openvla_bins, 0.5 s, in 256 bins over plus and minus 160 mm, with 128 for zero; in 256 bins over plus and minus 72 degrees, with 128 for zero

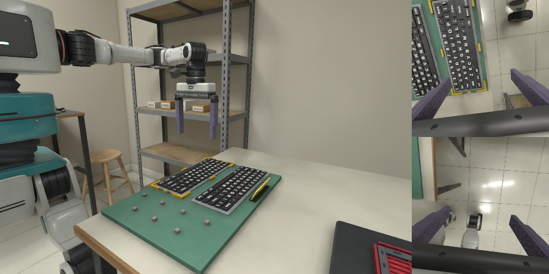R -370 -20 206, 0 97 24, -63 19 -75, 128. L -34 -15 735, 0 97 25, -82 -14 56, 128. Base. Camera 1049, 0 -97 -24

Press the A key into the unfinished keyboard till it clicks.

done
